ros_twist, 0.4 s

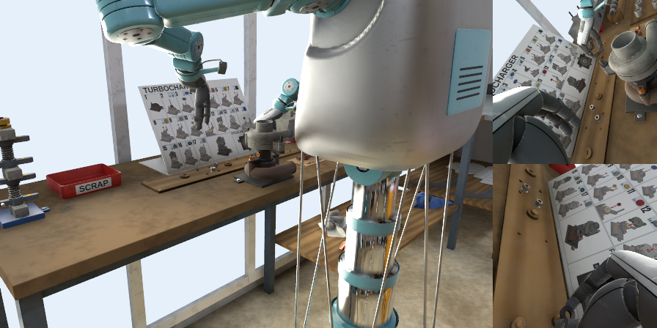R 553 -186 41, 0 0 -100, 64 77 0, 6, tips 15 32 124, 16 61 125, 7 44 69. L 398 207 202, 0 0 -100, -70 72 0, 67, tips 15 -6 125, 24 -88 126, 6 -87 126. Base. Camera -438 827 406, 70 -65 -30, -68 -73 0

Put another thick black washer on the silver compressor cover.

right_twist: {linear: {x: -0.067, y: 0.050, z: 0.213}, angular: {x: 0.00, y: 0.00, z: 0.34}}
right_gripper: {position: 0.000}
right_thumb: {thumb_x: 0.000, thumb_y: 0.000, thumb_z: 0.000}
right_index: {index_x: 0.000, index_y: 0.000, index_z: 0.000}
right_middle: {middle_x: 0.000, middle_y: 0.000, middle_z: -0.008}
left_twist: {linear: {x: 0.000, y: 0.000, z: 0.000}, angular: {x: 0.00, y: 0.00, z: 0.00}}
left_gripper: {position: 0.066}
left_thumb: {thumb_x: 0.000, thumb_y: 0.000, thumb_z: 0.000}
left_index: {index_x: 0.000, index_y: 0.000, index_z: 0.000}
left_middle: {middle_x: 0.000, middle_y: 0.000, middle_z: 0.000}
cmd_vel: {linear: {x: 0.000, y: 0.000}, angular: {z: 0.000}}
